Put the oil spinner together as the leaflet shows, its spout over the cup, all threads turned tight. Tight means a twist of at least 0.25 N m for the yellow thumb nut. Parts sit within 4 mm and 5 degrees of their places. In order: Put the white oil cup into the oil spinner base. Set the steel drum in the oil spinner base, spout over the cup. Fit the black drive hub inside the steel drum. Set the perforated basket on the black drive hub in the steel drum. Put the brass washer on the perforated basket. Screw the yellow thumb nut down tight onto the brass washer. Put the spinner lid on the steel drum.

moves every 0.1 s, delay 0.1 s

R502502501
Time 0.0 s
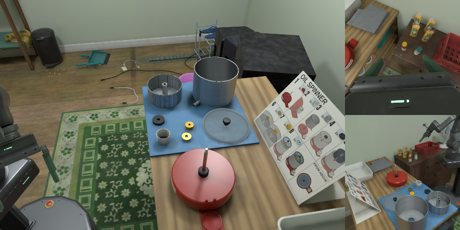C545 R418634327534576445422490438110e325541376

B504502500
B513506500
B526512500
B537518500
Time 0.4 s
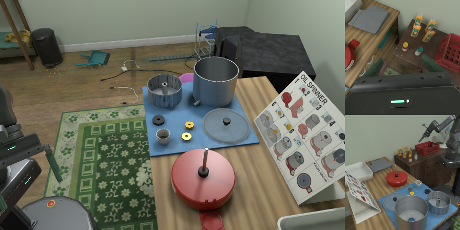C545 R421634327534576445422491438110e328541376

B546523500
B553527501
B555527500
B552525499
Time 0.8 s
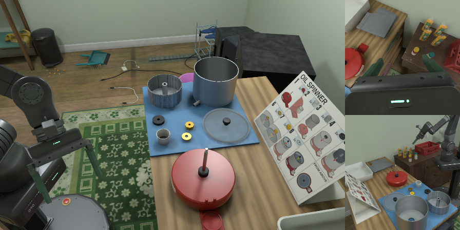C545 R446634331534577445422490438110e348541380

B547522500
B539519500
R498500500 B529514500
B518509500
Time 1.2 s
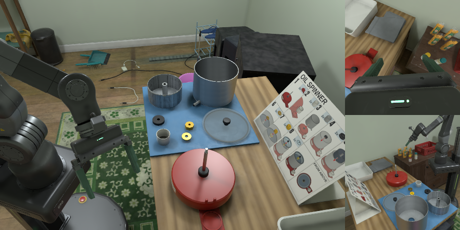C545 R468634333534577445422490438110e371542383

hold
hold
hold
hold
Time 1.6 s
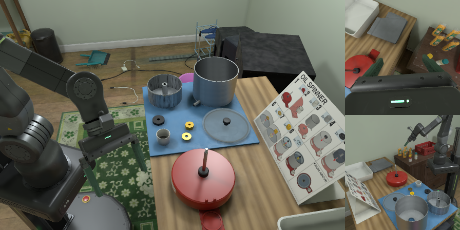C545 R470634334534576445422490438110e375542384

hold
hold
hold
R502505508501499500465
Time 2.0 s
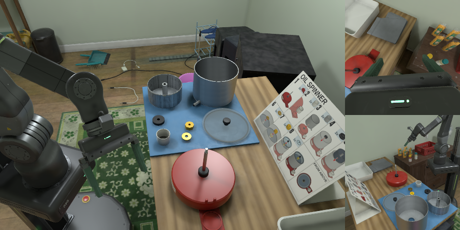C545 R470634334534577445422490438110e375542384

R504511518501498500500
R507517530502496500500
R509522539503495501500
R511524544503495501500
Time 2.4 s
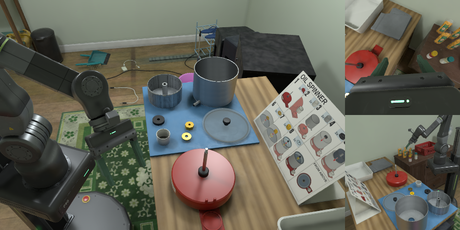C545 R473640346536578449425492434075e379541382

R511525547503494501500
R511526547504494501500
R511527547504494501500
R511526547504494501500
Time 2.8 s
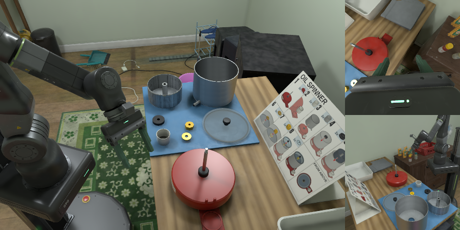C545 R477650364539580455430493428075e387541382

R511526548504494501500
R511526548503494501500
R511526547503494501500
R511526547504494501500
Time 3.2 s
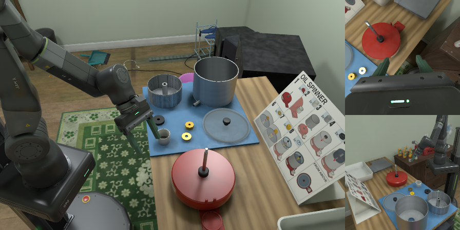C545 R482660385541582461437495422075e401542389

R510526547504494501500
R510526547504494502500
R510525547503494502500
R511525547503494501500
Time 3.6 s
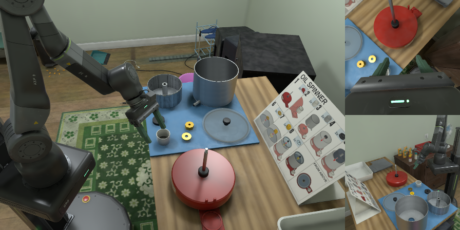C545 R486671406542585469444497417075e415546401

R510525545503495502500
R508522539503495502500
R507518533503496501500
R505512523502497501500
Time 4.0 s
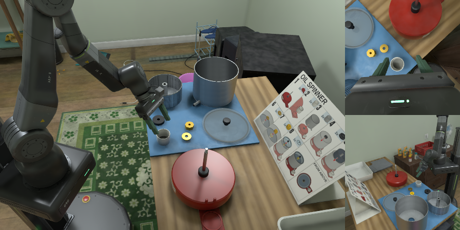C545 R491682426542587476451499413075e426554417

R503508514
R501504506501499500500
hold
R499501499
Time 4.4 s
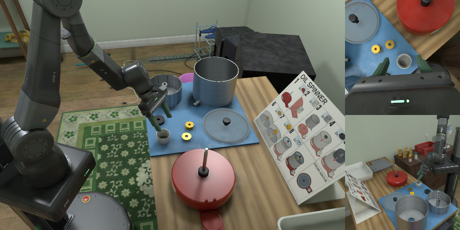C545 R492684431542588477453500412075e427555419

hold
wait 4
R498501498
hold
hold
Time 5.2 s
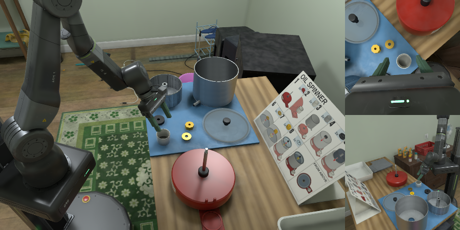C545 R491684430542588477453500412075e427555419

hold
R499510499
R499520498
R499530497
R499536498
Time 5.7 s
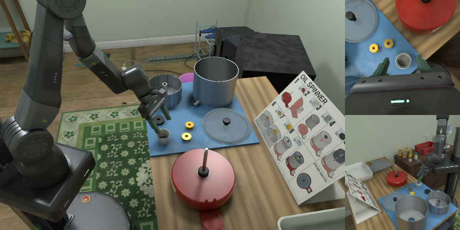C545 R491688430542588477453500412075e430557421

R498535498
R498528499
R499520499
R499514499
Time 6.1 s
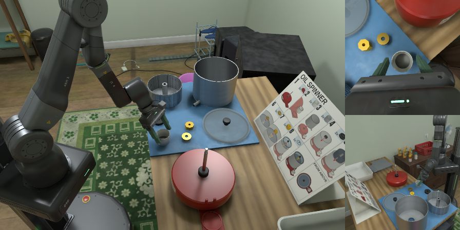C545 R491702430542588477453500412075e441566426

R499508499
hold
hold
R499500499500500500494
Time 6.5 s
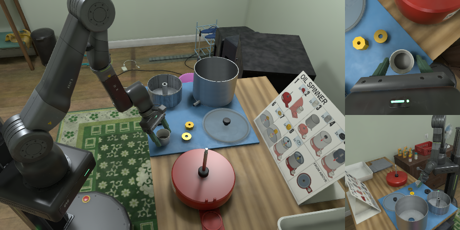C545 R491706430542588477453500412075e445569427

hold
hold
hold
R500501499500500500494
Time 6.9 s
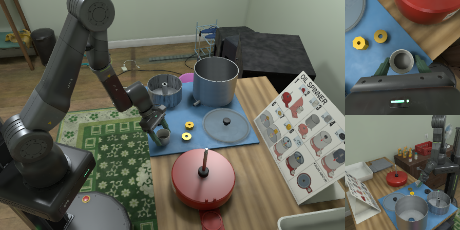C545 R491706430542588477453500412069e444569427

hold
R499501499500500500494
hold
R499501499500500500494
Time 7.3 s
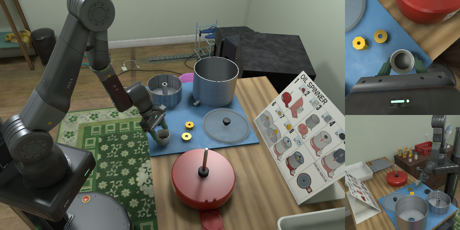C545 R491706430542588477453500412057e444569427

hold
hold
hold
R500491499
R500480498
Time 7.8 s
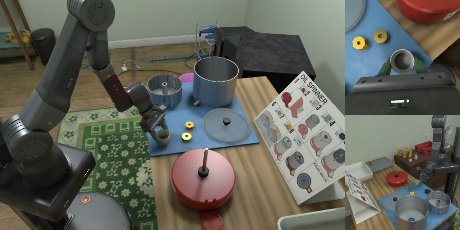C545 R491706429542588477453499412056e444569428

R499469493500501499500
R498465485500503499500
R496473469500506500500
R496486453500508500500
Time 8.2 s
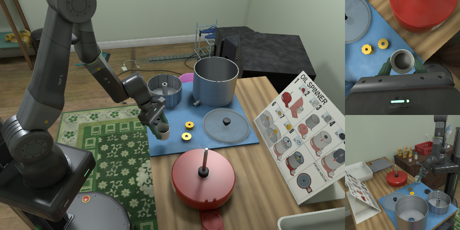C545 R491692425542588476450500413056e435560421

R499493445500510500500
R501495444500511500500
R505496445499511500500
R509496445499512500500
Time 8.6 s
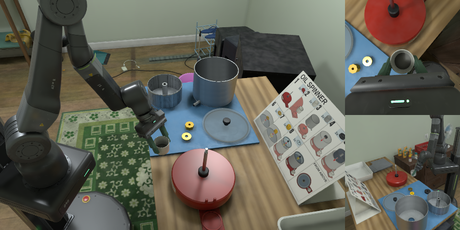C545 R491688401537588471438500422056e434555408

R515495446500512500500
R520495449500512500500
R525495452499512499500
R529495454499511499500
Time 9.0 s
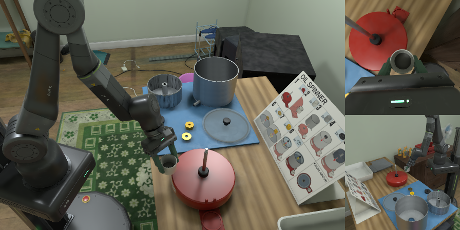C545 R498686378531588464424500435056e438554396

R534495457499511500500
R537495460499511500500
R539495462499510500500
R539496463500510499500
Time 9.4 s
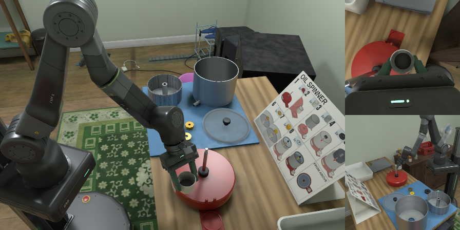C545 R513684360524588459415500448056e445558389

R538499464500510499500
R535504467499509500500
R526515477499507500500
R515525487500504499500
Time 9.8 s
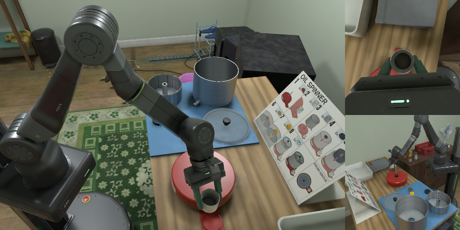C545 R529684344518588456408500461056e456565383

R506525495500502499500
R501518498
R500509500
hold
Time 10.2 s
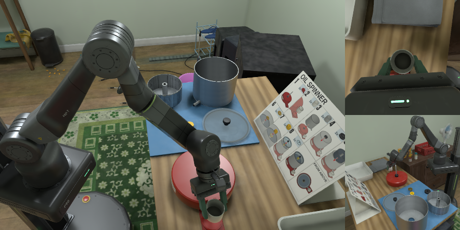C545 R532693342517588455407500463056e464573381

hold
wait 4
R498500501
hold
hold
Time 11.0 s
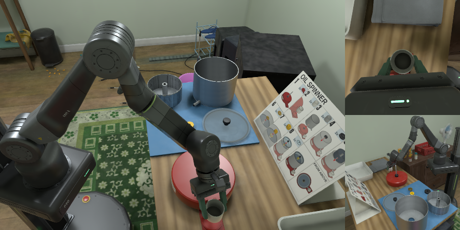C545 R532693342518588456407500463056e464573381

hold
R499508499
R499516499
R499521499
R499522500
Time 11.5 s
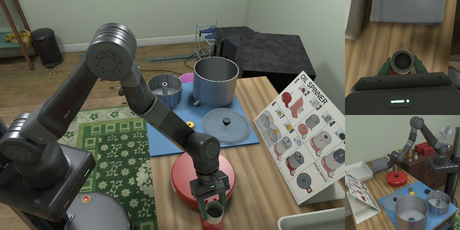C545 R532697342517588455407500463056e466575381

R499518500
R499513500
R499509500
R499508500
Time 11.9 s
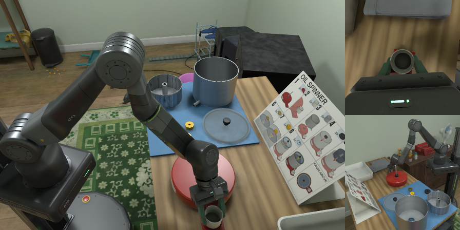C545 R532704342517588455407500463056e470579380

hold
R499501500
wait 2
R499501500500500500511
hold
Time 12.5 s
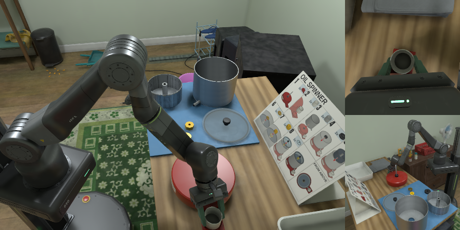C545 R532706342517588455407500463056e471581380

hold
hold
hold
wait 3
R499490500
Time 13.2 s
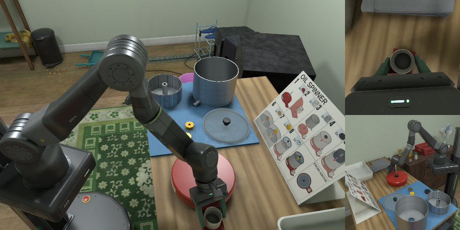C545 R532707342517588455407500463067e472581380

R499479500
R499466501
R499457503501502500494
R500454512503507501500
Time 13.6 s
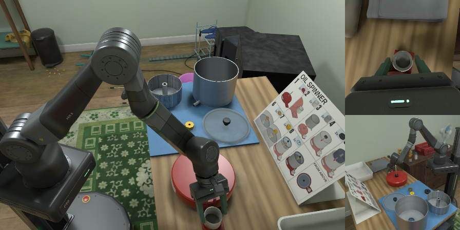C545 R532698342518588455407500463067e467575381

R502456523505511502500
R503459532506514502494
R503461535507516502500
R504463536508517502494
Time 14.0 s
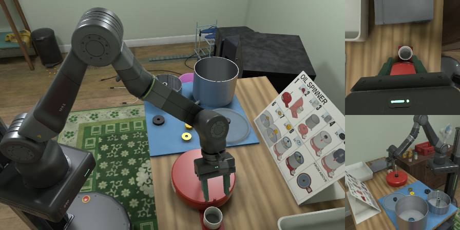C545 R533678351510591459403500478055e458567386

R504465536508518501500
R504470538508517500494
R505474539508517500500
R506477541508517499494
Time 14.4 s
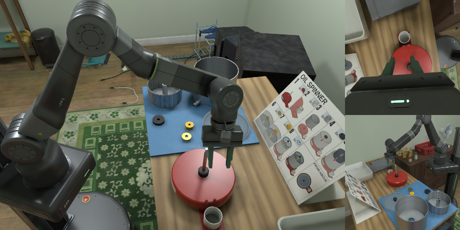C545 R535663368499595470400500503043e454564391

R506481542507517499500
R506486544507516498500
R507491545508516498500
R507495547508517497500
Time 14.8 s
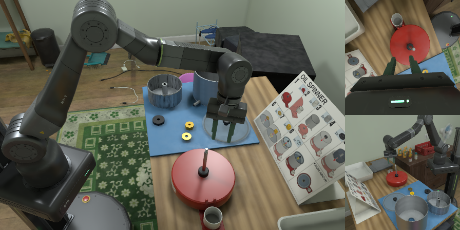C545 R538654387495598481404500529037e455565396

R508498548507517497500
R509501550507517496500
R509505551507517495500
R509507551507516495500
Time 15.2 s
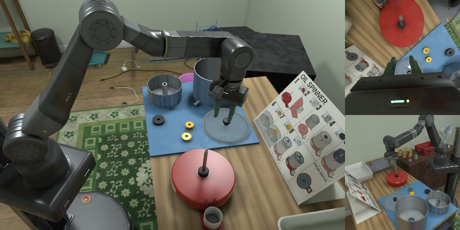C545 R542652409496600493415500553037e456568403

R509507551507516495500
R510508551506517495500
R510507552506517494500
R510507551505516493500
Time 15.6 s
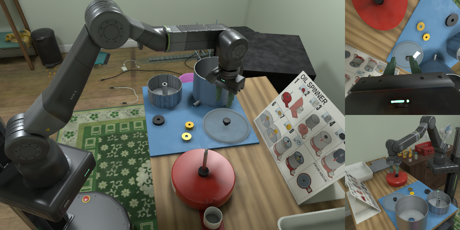C545 R547656432503600503431500573037e458572412

R510507550505516493500
R510508551505517493500
R510507551504517493500
R510507550503516493500
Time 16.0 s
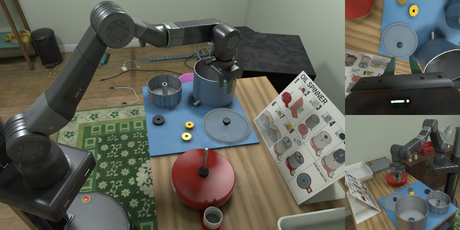C545 R552659455514599508452500588037e459578422

R511506548503516492500
R509506543503514493500
R507505535502512494500
R505504524501509496500
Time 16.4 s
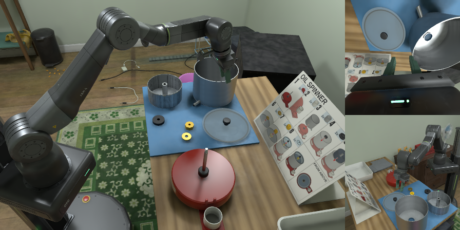C545 R557662476526596507474500597037e459586434

R502502516501506497500
R500500507
R499500502
hold
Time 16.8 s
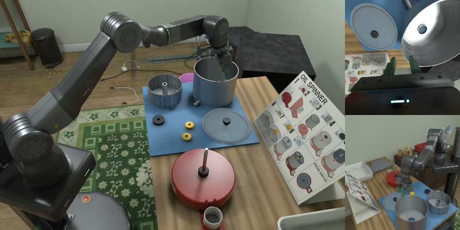C545 R559663484531595505484500599037e460591439

hold
hold
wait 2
R498499498
hold
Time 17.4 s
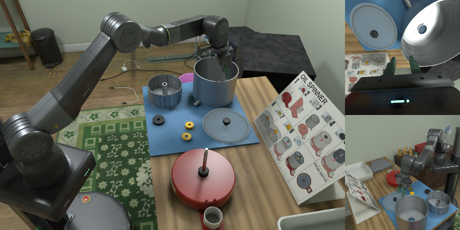C545 R559663484531595505483500599037e460592439

hold
hold
R498508499
R498517498
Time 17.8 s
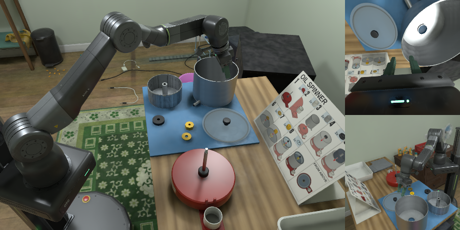C545 R559664484531595505483500599037e460591439

R499525498
R499530499
R499532500
R498532499
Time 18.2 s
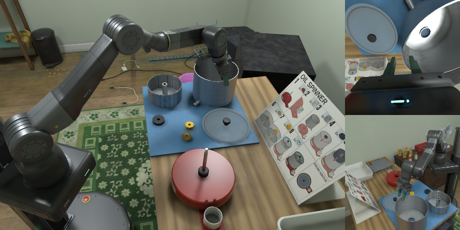C545 R559675484531595505483500599037e461594439

R498527499
R498521499
R499516499
R499511500
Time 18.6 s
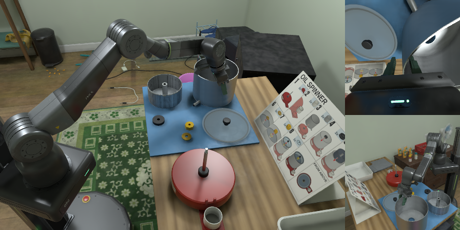C545 R559687484531595505483500599037e463599441

R499506499
hold
hold
R498500500500500500463
hold
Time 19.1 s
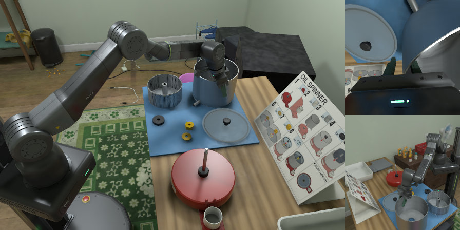C545 R559688484531595505483500599037e464599441

hold
R499500499
hold
hold
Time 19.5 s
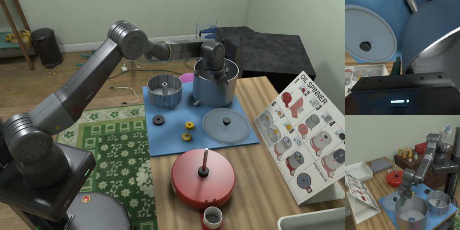C545 R558688484531595505483500599004e464599441

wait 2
R499490499
R499479498
R498464495502498500500
R497453488503497500500
